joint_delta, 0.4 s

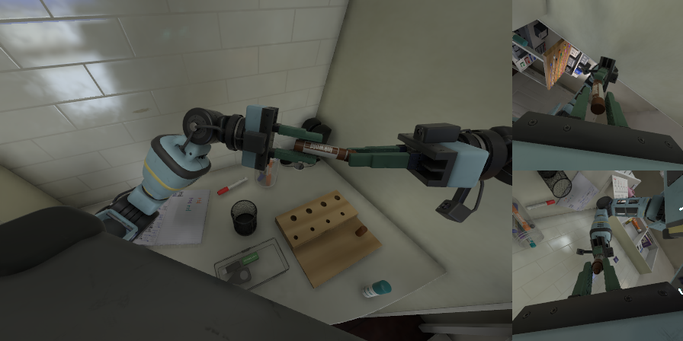R joints 128 56 -101 116 -12 38 -54, 434 -64 374, -9 97 -24, -93 1 38, 20. L joints 64 26 -27 120 -77 55 -100, 433 7 373, 0 -100 1, 39 1 92, 29. Torso joints 415. Base. Head 19 48. Camera 184 26 570, 63 22 -74, 32 -95 0

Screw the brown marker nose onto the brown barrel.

R498517512535437445388480 L524541456499537449993500 B500500500 E499500
